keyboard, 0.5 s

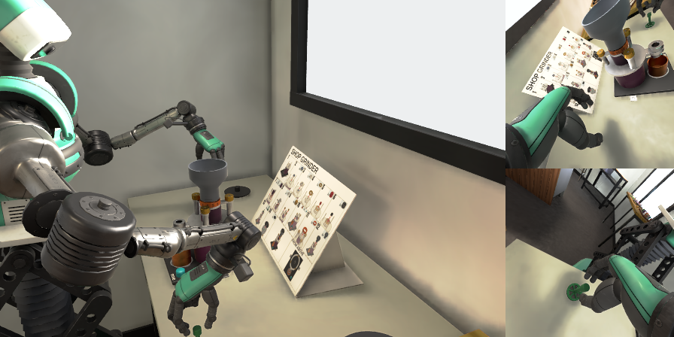R -129 579 642, 0 100 0, -97 0 -24, 30, tips 15 25 125, 24 69 125, 6 69 125, -10 40 66, -22 39 60. L -154 457 1213, 0 100 0, -79 0 61, 60, tips 15 -9 124, 24 -84 125, 7 -84 125, -10 -40 66, -21 -39 60. Base. Camera 651, -1 35 94, 100 2 0

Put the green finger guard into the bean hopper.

R> f7 x10 thumb 0 6 0 index 0 -5 0 middle 0 -5 0
